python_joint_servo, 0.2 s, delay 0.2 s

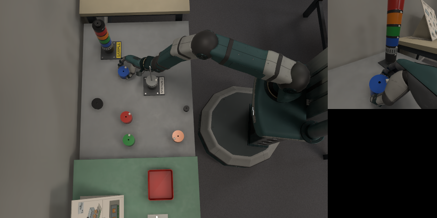R joints 11 73 84 -29 54, 742 -91 31, 49 40 -77, 63 -78 -1, 50, tips 15 13 125, 21 78 125, 4 78 125. Torso joints 709. Base. Camera 482 402 1478, 3 -22 -98, -99 -11 0
arm.servo_j([0.186, 1.278, 1.463, -0.503, 0.945])
arm.gripper.move(0.050)
arm.move_thumb(0.015, 0.013, 0.125)
arm.move_index(0.021, 0.078, 0.125)
arm.move_middle(0.004, 0.078, 0.125)
torso.move(0.709)
base.move(0.000, 0.000, 0.000)

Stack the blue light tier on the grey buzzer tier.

arm.servo_j([0.189, 1.222, 1.508, -0.492, 0.943])
arm.gripper.move(0.035)
arm.move_thumb(0.016, 0.026, 0.123)
arm.move_index(0.021, 0.068, 0.124)
arm.move_middle(0.004, 0.073, 0.125)
